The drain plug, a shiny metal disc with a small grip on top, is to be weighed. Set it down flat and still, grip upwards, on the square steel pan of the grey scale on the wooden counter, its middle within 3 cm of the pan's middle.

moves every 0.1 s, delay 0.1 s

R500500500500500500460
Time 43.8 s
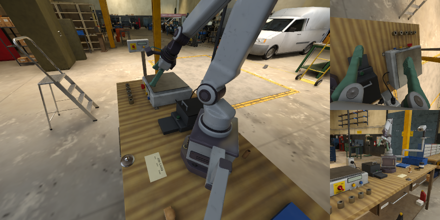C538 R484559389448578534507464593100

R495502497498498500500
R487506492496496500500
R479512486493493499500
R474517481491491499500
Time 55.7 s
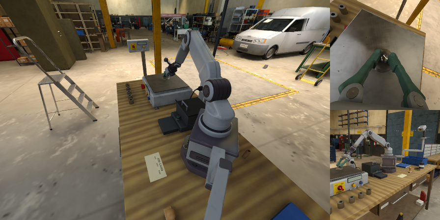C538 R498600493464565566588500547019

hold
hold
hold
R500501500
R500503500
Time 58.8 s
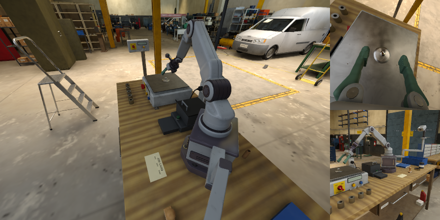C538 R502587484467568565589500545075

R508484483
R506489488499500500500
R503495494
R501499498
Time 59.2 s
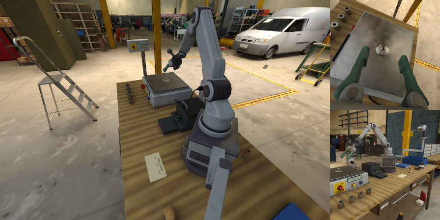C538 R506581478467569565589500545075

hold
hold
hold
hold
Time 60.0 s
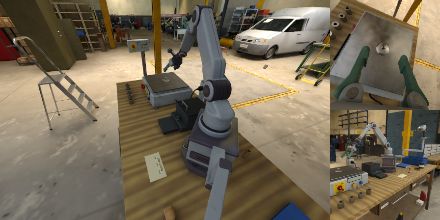C538 R506581477467569564589500545075

hold
hold
hold
hold
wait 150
done
